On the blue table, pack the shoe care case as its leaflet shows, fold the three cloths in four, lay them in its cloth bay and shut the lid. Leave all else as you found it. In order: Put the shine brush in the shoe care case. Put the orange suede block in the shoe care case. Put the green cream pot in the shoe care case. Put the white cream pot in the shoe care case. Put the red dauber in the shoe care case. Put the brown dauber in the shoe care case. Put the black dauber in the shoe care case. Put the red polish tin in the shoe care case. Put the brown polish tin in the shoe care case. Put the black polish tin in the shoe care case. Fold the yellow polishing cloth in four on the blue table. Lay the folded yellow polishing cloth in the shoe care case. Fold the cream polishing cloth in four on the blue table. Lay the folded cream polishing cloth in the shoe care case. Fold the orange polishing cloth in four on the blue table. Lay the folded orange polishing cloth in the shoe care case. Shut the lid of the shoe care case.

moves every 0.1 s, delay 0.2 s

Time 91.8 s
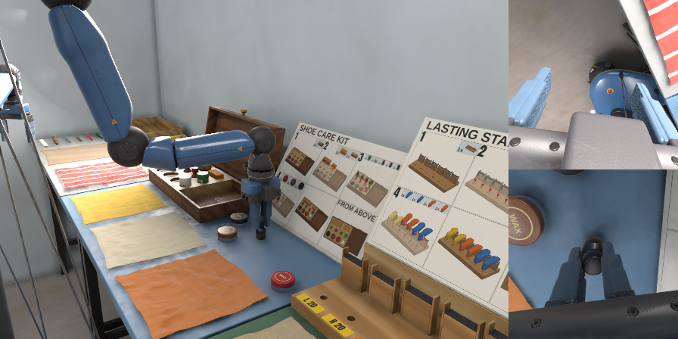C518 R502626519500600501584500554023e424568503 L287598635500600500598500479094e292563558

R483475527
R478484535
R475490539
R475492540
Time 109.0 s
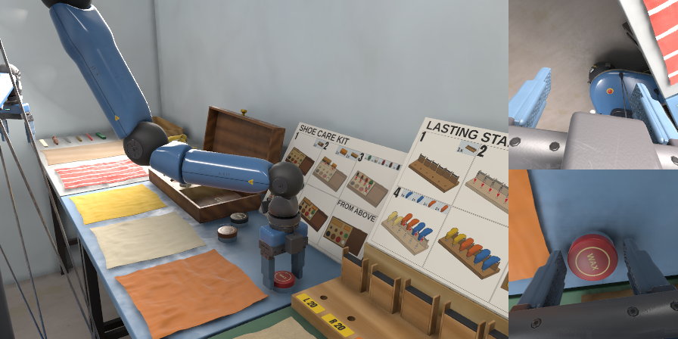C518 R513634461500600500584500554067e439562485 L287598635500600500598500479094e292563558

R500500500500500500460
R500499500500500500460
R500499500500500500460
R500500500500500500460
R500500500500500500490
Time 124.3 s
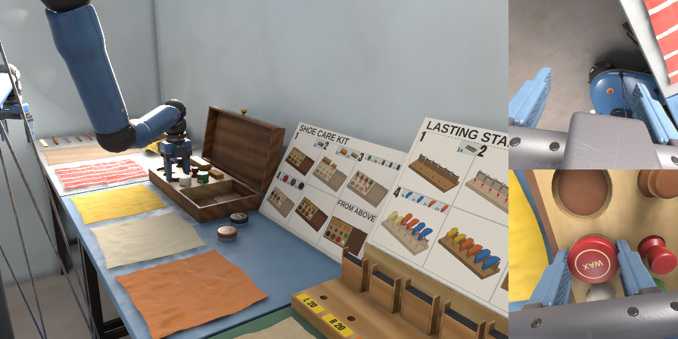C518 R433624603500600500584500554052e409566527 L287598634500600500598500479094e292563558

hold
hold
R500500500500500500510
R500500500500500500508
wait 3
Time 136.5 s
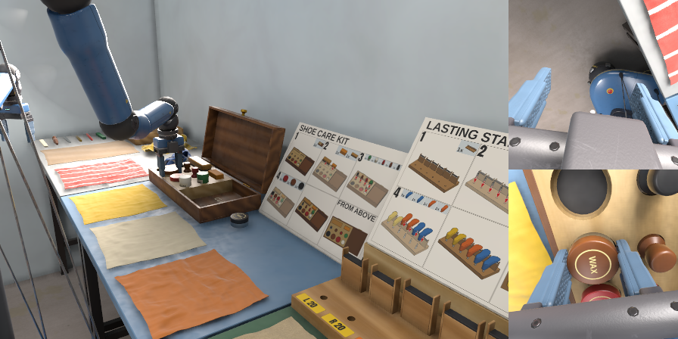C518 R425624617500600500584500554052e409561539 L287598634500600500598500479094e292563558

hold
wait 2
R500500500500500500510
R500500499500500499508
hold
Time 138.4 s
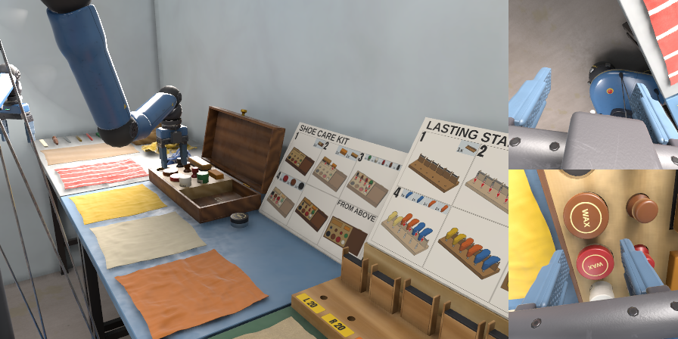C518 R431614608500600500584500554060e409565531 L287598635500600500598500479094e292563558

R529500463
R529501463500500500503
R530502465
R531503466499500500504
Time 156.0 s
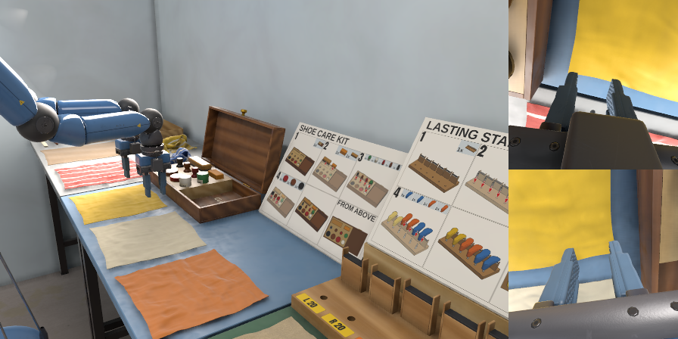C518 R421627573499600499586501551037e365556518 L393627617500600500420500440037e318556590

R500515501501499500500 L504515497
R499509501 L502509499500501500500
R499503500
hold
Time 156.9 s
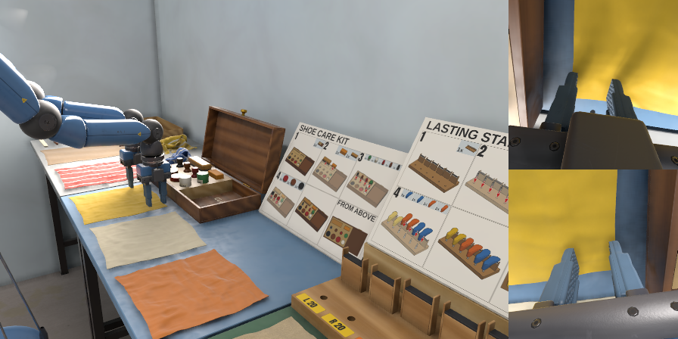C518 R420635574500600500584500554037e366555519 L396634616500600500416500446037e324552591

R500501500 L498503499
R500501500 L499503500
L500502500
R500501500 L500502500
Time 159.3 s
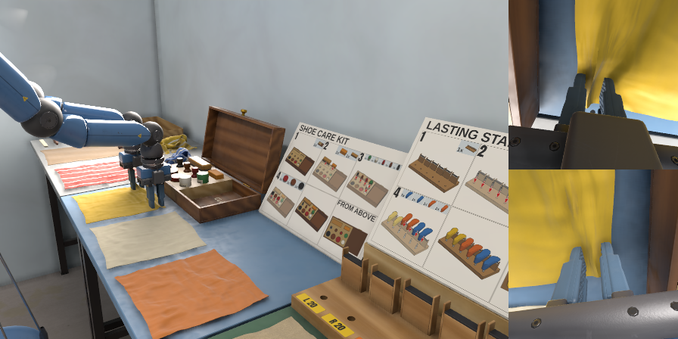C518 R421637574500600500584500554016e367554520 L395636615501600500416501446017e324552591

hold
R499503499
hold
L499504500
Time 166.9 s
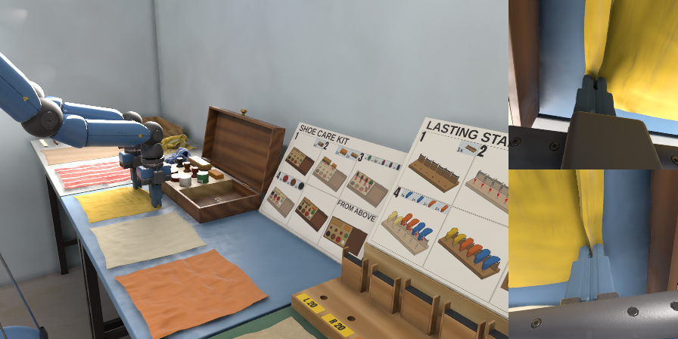C518 R421637574500600500584500554003e367554520 L395636615500600501416501446003e324552591

R497481498502500497500 L497482498502500497500
R494478497503500495500 L495479496502500496500
R491478495503500494500 L491478495503500495500
R489480493504500494500 L489479494504500494500
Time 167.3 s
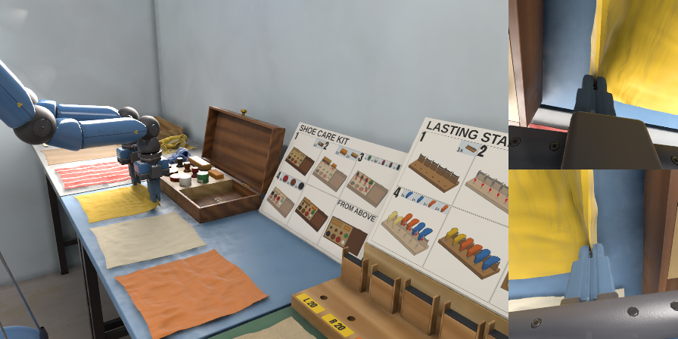C518 R420631574504600503584495554003e363558517 L394631615504600502416505446003e319556589

R488482492504500494500 L487482493504500494500
R486484491504500494500 L486484492504500494500
R484486491504500493500 L484486491504500493500
R483489490504500493500 L483488490505500493500
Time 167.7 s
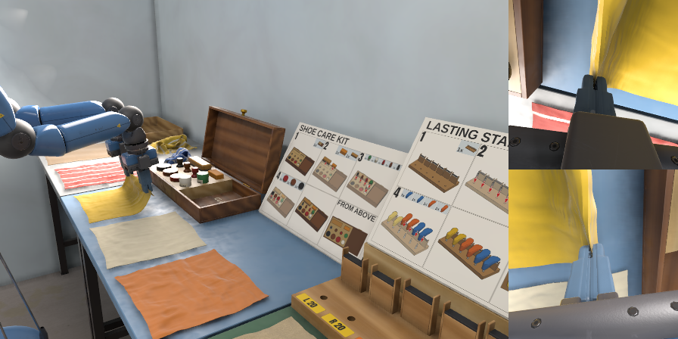C518 R415622571513599509583484554003e354564508 L389622612513599508417515447003e307563584

R482491490505500493500 L482491489505500493500
R481493489505500493500 L482493489505500493500
R481495489505500492500 L481495489505500493500
R481498489505500492500 L481498489505500492500
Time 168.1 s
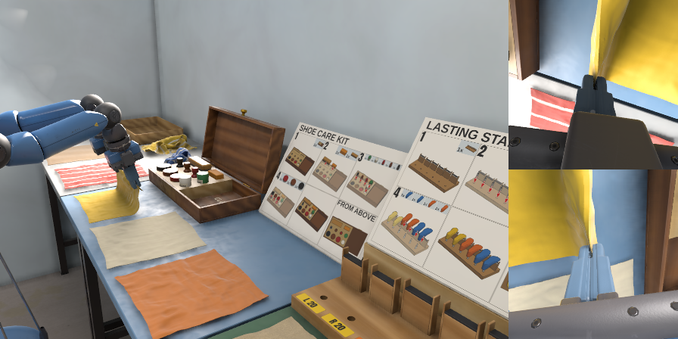C518 R407617566524596516581472552003e343569498 L382617607524596515419528448003e293568579

R481500489505500492500 L481501489505500492500
R481502489505500492500 L481502489505500492500
R481505489505500492500 L481504489505500491500
R482507489506500491500 L482507490506500491500
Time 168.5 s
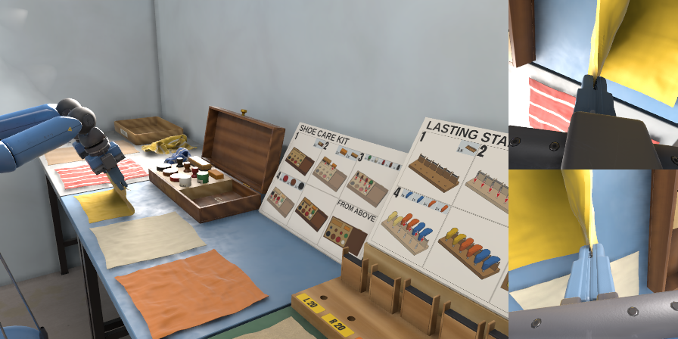C518 R398616561535591523576458549003e332571486 L373617603535591522423541451003e277571574

R483509490506500491500 L483510490506500491500
R485512491506500490500 L485512491506500490500
R487515492507500490500 L487514492506500490500
R488516493507500490500 L488516493507500490500
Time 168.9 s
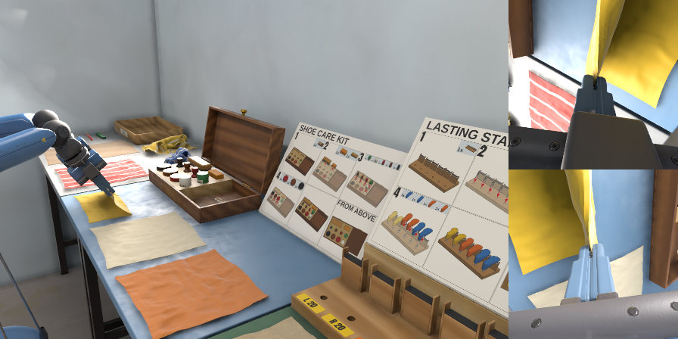C518 R391619557547583530570444545003e323571472 L365620598547583530430556455003e260571571

R491516495506500490500 L491517495507500490500
R494516497506500491500 L494516497506500491500
R496515498506500492500 L497514498505500492500
R498513499505500493500 L498513499504500493500
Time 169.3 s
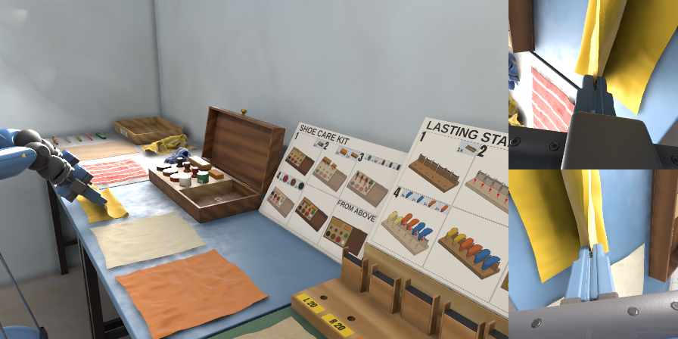C518 R386626554559572537560430539003e320569461 L361627595559572538440570461003e249569572

R499508499 L499508499
hold
hold
hold
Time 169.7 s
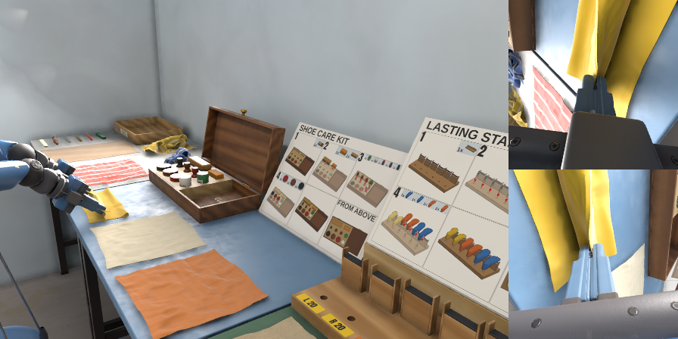C518 R385631554564564541554424535003e320568459 L360631595564565541445576465003e246568573

R499502500 L499501500
R497504500 L497503500
R496504500 L496505499
R497504499 L496505499
R497504499 L496504499
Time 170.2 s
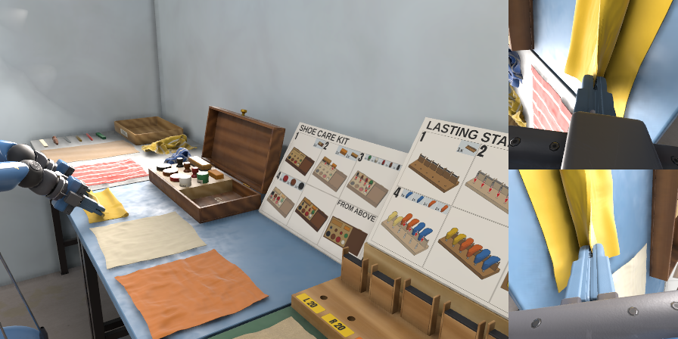C518 R384632554564565541555424535003e320568459 L359632595564565541445576465003e246568573

R498503500 L497503499
R499501500
hold
hold
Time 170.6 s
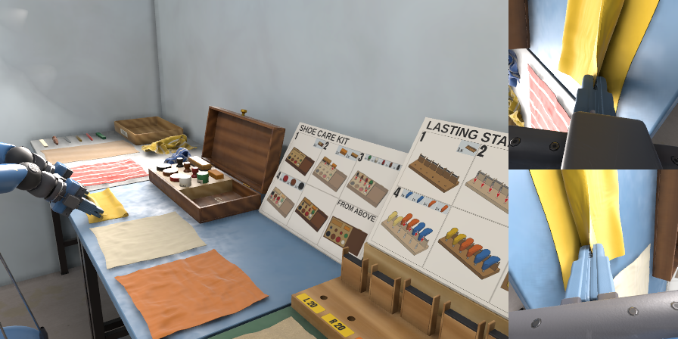C518 R383634553564565541554424535003e321568459 L358634594564565541445576465003e245568574

R501499500500499500506 L501499501500500499506
R501498501500499500511 L501498501500500499511
R502497501 L501497501
R502497502500500500517 L502497502500500500517
R502497502 L502497502
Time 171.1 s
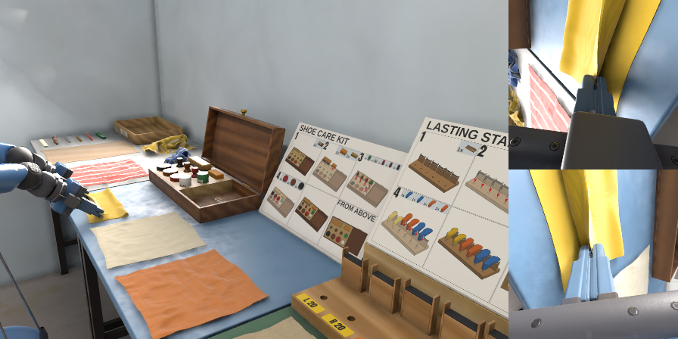C518 R384633553564565542554424535003e321568458 L358634595564565541446576465003e245568573

R502497501 L502498501
hold
hold
hold
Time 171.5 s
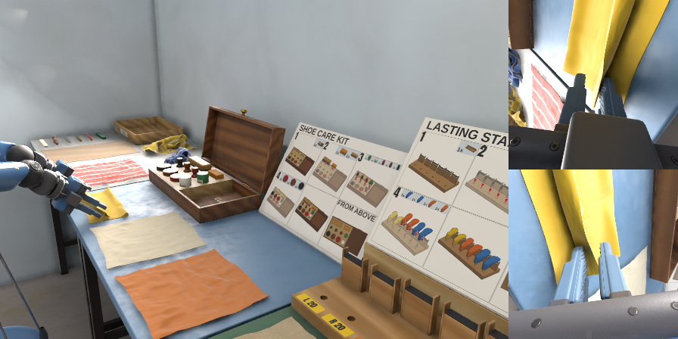C518 R384632554564565542554424535020e320568459 L359632595565565541446576465020e246568573

hold
R497500498 L497499498
R493499496 L493499496
R491499494 L491499494
R490499493 L490498493
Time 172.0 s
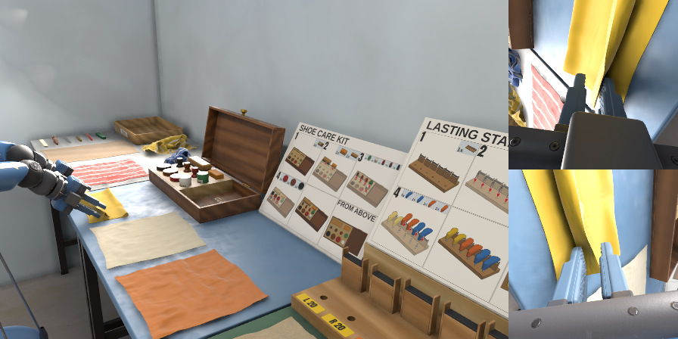C518 R384632554564565542554424535020e320568459 L358632595564565541446576465020e245568573

R489497493 L489497493
R489495493 L489496493
R490494494 L491494494
R492493495 L492493495
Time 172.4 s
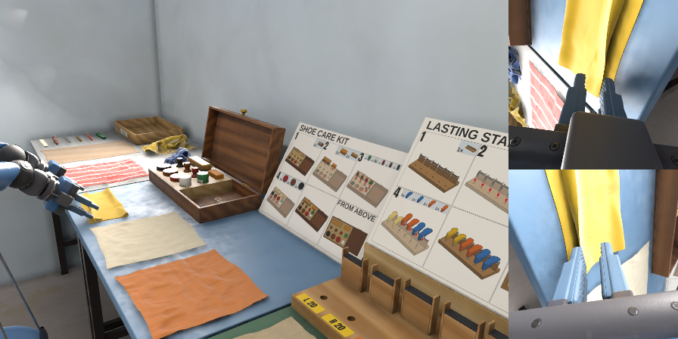C518 R379631551564565542554424535020e321567454 L353631592564565541446576465020e241567575

R493493496 L493493496
R494493497 L494493496
R496495497 L496494497
R497495498 L497496498
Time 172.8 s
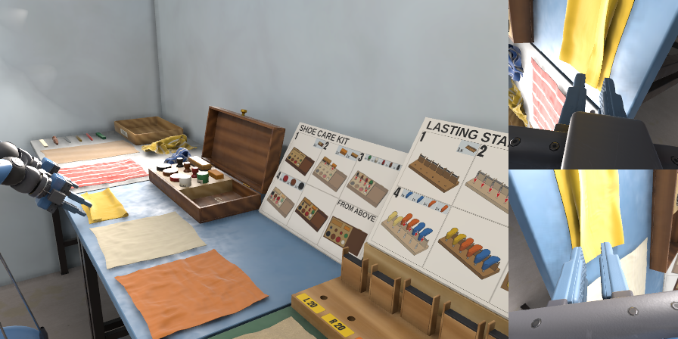C518 R375628548564565542554424535020e322565450 L350628590564565541446576465020e238565578

L499497499
hold
L500500500
hold
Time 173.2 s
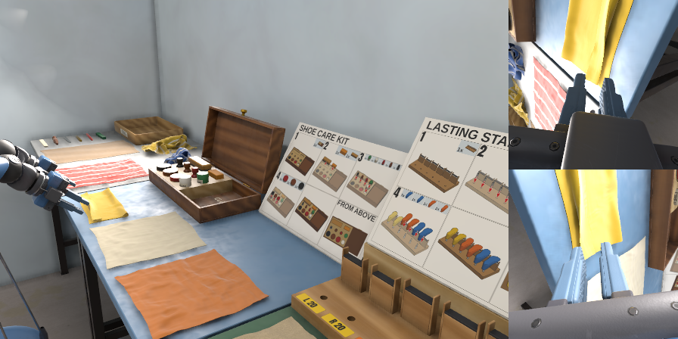C518 R374626548564565542554424535020e323565448 L349627589565565541446576465020e236565579

R501500500500501500497 L500500500500500501497
R503500502498501503500 L503500502498500504497
R505500504495500507500 L507499504496500507500
R508500505493500510500 L509500505494500510500
R509500505492500512495 L509501506492500512500
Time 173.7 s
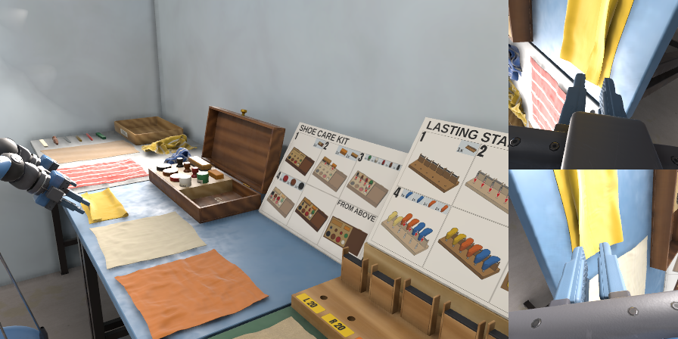C518 R375626548562568540557426537017e322565449 L350627589562568540443573463020e237565578

R509501506492500513500 L510501506491500513495
R509501507492500514500 L510501506491500514492
R508501506491500514500 L510501505492500514500
R508501506491500513496 L509501505492500514500
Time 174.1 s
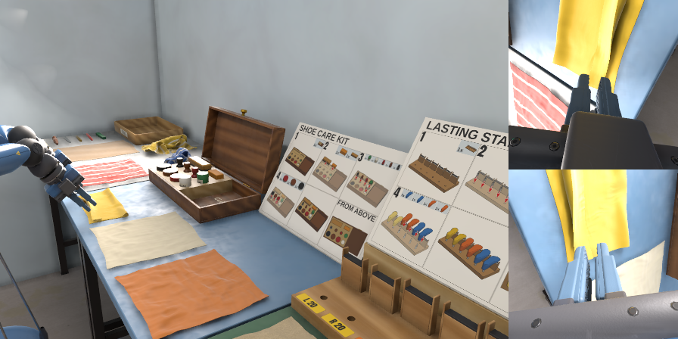C518 R379627551548582531569443544012e319568458 L354627592548582530431557455007e245568572

R508502506491500513500 L509501506491500514500
R508502505491500514500 L509502506491500513500
R508503505491500514500 L509503505491500513500
R508504506491500513500 L509504505491500514503
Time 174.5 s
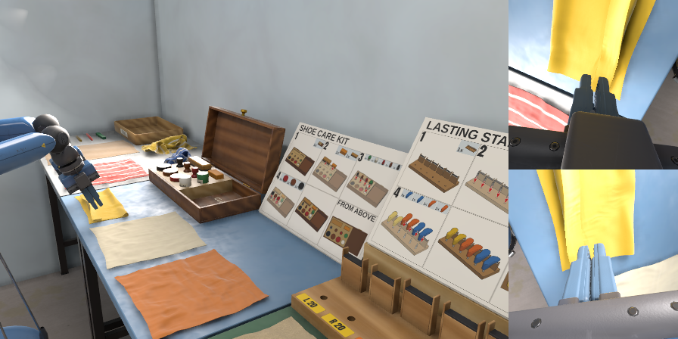C518 R383628553530593520578464551005e323571472 L358628594530594519421535449007e260571571

R507505505491500513500 L509506505492500514503
R506507504492500513500 L508507505492500513503
R504507503493500511500 L504507503493500511503
R501507501494500509500 L501507501495500508503
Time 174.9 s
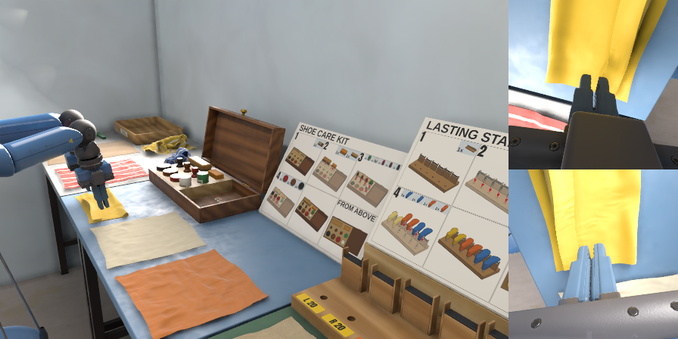C518 R386630556510599507583488554005e332571486 L362630596510599506416511447007e277571574

R499509500 L499509500497500505497
R499510499499500501500 L499510499
R499507499 L500506499
R500502500
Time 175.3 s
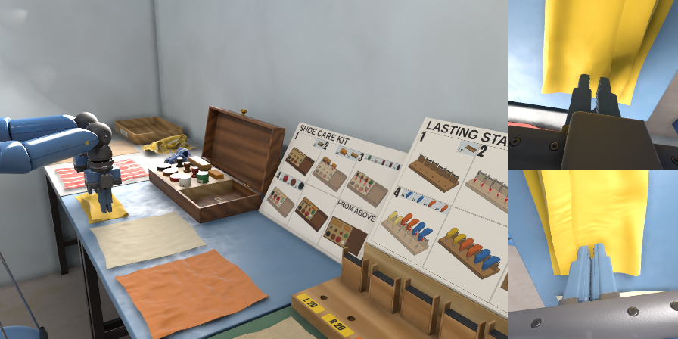C518 R387634556499600500584501555005e338570493 L363634597499600499416498446005e286570577

L500500500
hold
hold
hold
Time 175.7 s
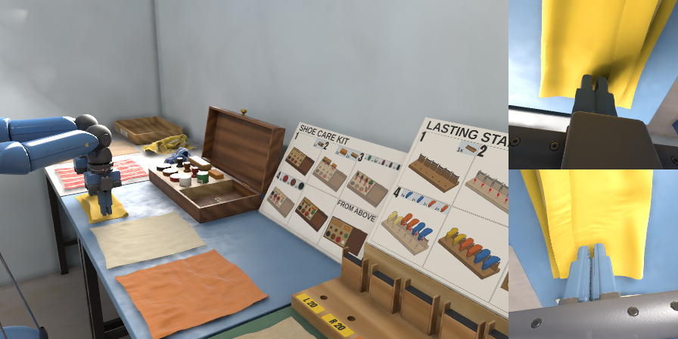C518 R387635556499600500584501555005e338570494 L363635597499600499416499446005e287570577

hold
R500501500 L500500500
L500501500
hold
R500500500
R500501500 L500501500
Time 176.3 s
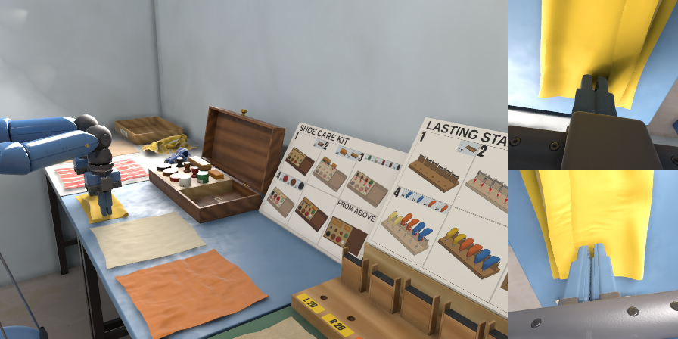C518 R387635556499600500584501555005e338570494 L363636597499600499416499446005e286570577

R499501499500500500507 L499501500500500500507
R498500499 L498500499
R497500498500500500514 L497501498500500500514
R497501498 L497502498
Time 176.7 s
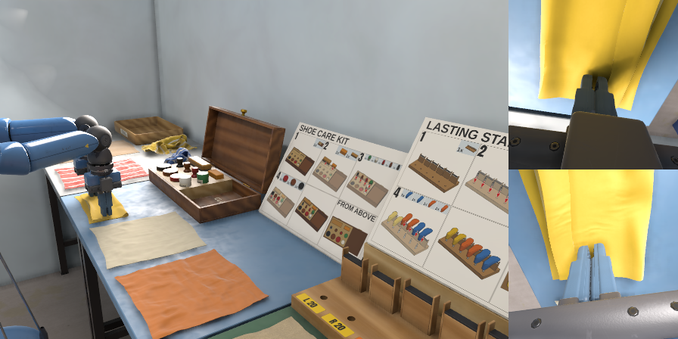C518 R386636556499600500584501555005e338570494 L363636597499600499416499446005e286570577

R497502498500500500507 L497502498500500500508
R497502499 L497502498
R497502499500500500507 L497502498500500500507
R497502498 L497502498
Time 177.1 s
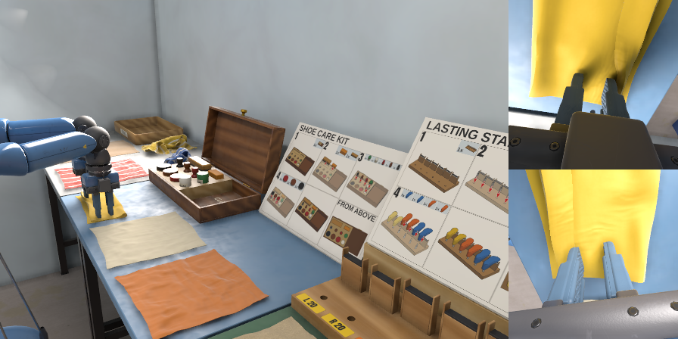C518 R385636555499600500584501555026e337571493 L362636596499600499416499446026e285570577

R497501497500500500507 L496502498500500500508
R497501497 L496502498
R497502498500500500507 L496502498500500500507
R497501498 L496502498
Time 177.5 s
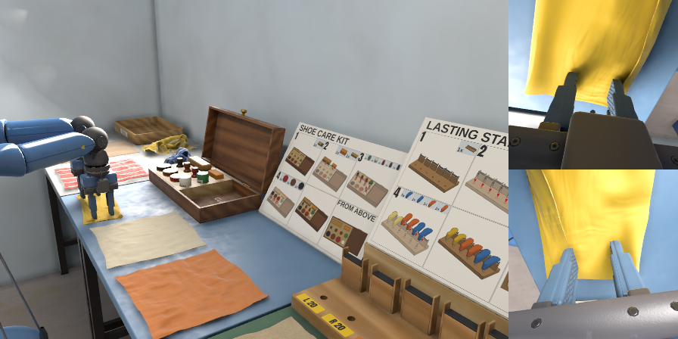C518 R384636555499600500584501554040e336571492 L361636596500600500416499446040e284570576

R497501498500500500508 L496502498499500501508
R497501498 L496502498
R497501498500500500507 L496502498500500501508
R497501497 L496502497
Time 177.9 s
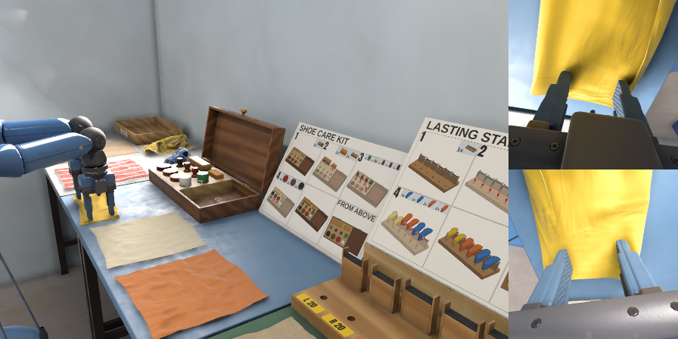C518 R383636554499600500584501554053e335571491 L359636595500600499416499446053e282571576

R497501497500500500508 L496502497500500500507
R497501498 L496502498
R497501498500500500507 L496502498499500500508
R497501498 L496502498
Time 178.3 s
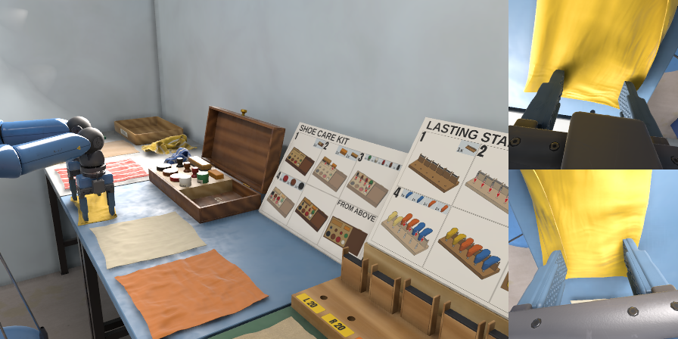C518 R382636553499600500584501554068e334571489 L358636594500600500416499446067e281571575

R498501498
L498502499500500501500
hold
hold
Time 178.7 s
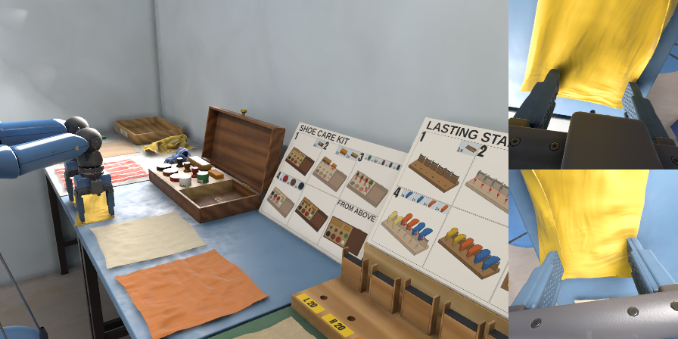C518 R381636552499600500584501554074e334571489 L357636593500600499416500446075e280571575

R500496499 L499498500
R500492499500500499490 L499493500500501501490
R502490501500502499500 L502490502500504501500
R503490502500505500479 L506490503500507500478
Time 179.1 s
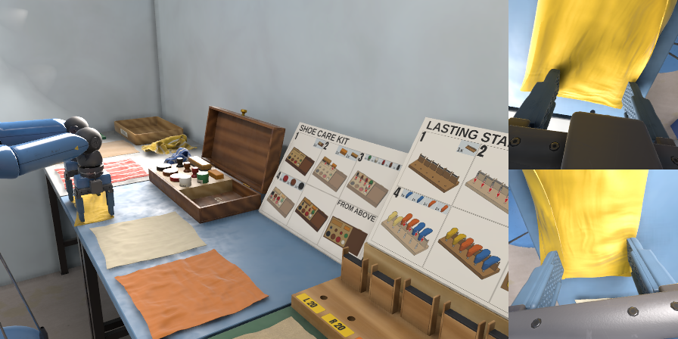C518 R380635552499600500584501554075e334571488 L357636593500600500416499446075e280571575

R505492503500506500500 L510492506500508500500
R507495503500506500474 L513495508500508500468
R508498503500506500500 L514498508500508500500
R506500503500505500494 L514500508500508500490
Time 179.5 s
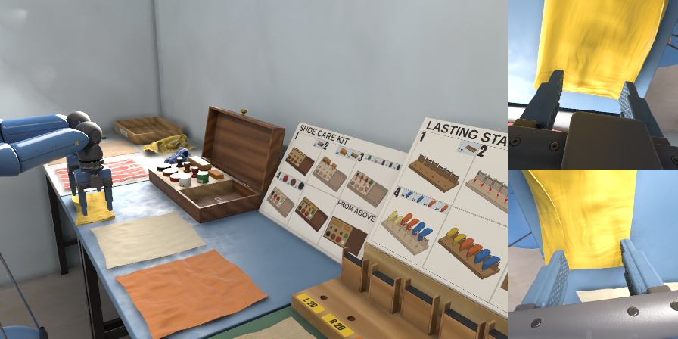C518 R382631553500600500587500549054e334571489 L359632595499600500411499454060e282571576

R504503503500504500500 L511503506500507500500
R503505502500504500496 L508505504500506500496
R503505501500503500500 L505506503500505500500
R502505500500502500500 L505505502500504500500
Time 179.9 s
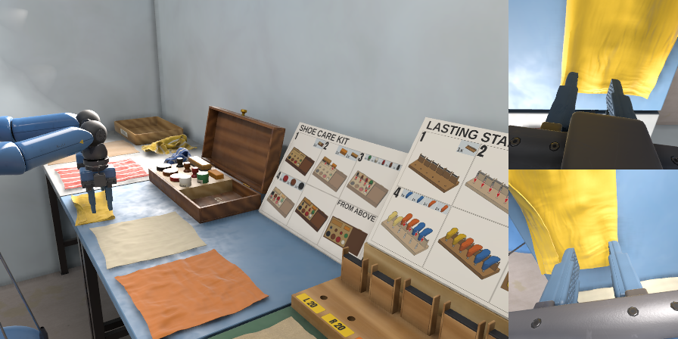C518 R385632554500600500591500542036e336571491 L365632598499600500407499464036e288569577

hold
hold
L499500500
hold
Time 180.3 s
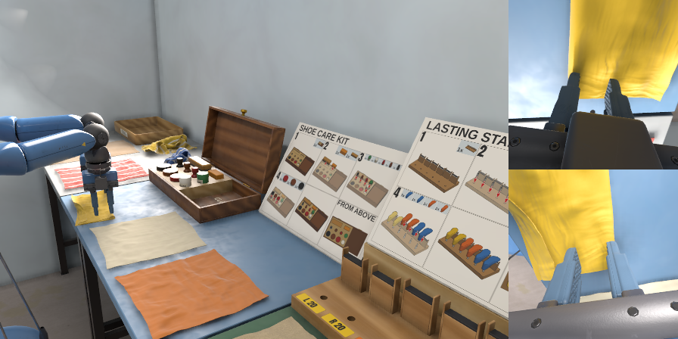C518 R385634554499600500592501539032e337571492 L367634599499600500405499470032e291569578

hold
hold
R500501500 L500501500
R500502500
R500502500 L500501500
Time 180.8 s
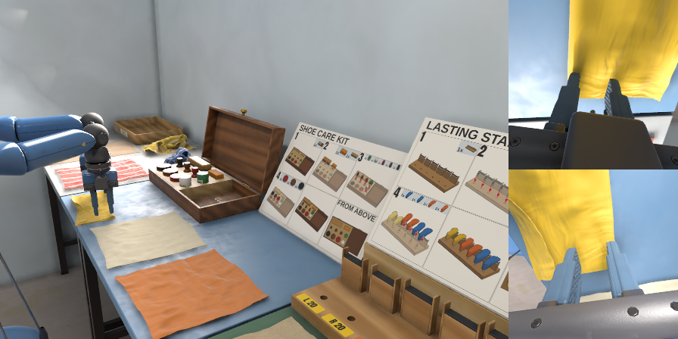C518 R385634554500600500592500539032e336571492 L367634599499600500405499470032e291569578

R500502500 L500502500
R500502500 L500502500
R500502500 L500502500
hold
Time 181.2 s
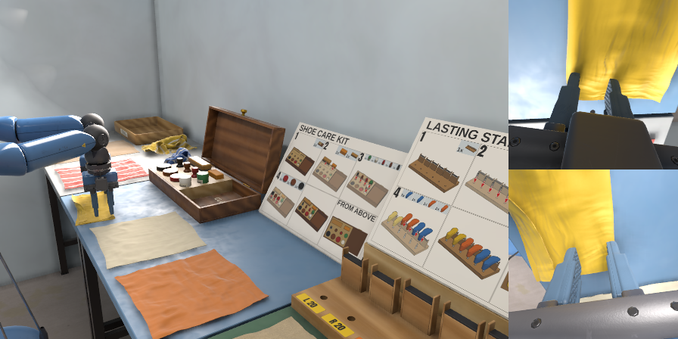C518 R385635554500600500592500539032e337571492 L367635599499600500405499470032e291569578

R500501500 L500501500
R500501500500500500492 L500501500500500500492
L500501500
hold
